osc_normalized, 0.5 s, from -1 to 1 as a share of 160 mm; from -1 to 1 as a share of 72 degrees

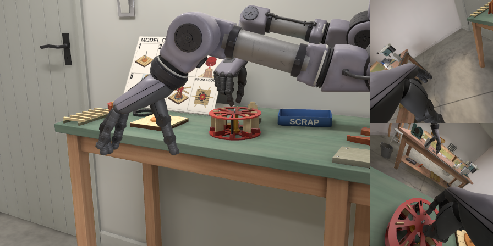R 522 -318 919, 0 0 -100, 47 88 0, 14, tips 15 25 124, 22 64 125, 5 43 72, -11 40 64, -27 38 58. L 589 235 947, 0 0 -100, -100 0 0, 96, tips 15 12 123, 26 -105 124, 5 -106 125, -16 -106 122, -40 -102 103. Base. Camera 297 950 1190, 27 -93 -25, -96 -28 -3

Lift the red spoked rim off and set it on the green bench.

[-0.001, -0.002, -0.034, 0.000, 0.000, 0.000, 0.81, 0.001, 0.017, 0.000, 0.002, -0.004, -0.001, 0.000, -0.001, 0.003, 0.000, 0.004, 0.001, 0.000, 0.000, 0.000, 0.000, 0.000, 0.000, 0.000, 0.000, 0.000, -1.00, 0.000, 0.000, 0.000, 0.000, 0.000, 0.000, 0.000, 0.000, 0.000, 0.000, 0.000, 0.000, 0.000, 0.000, 0.000, 0.000, 0.000, 0.000]
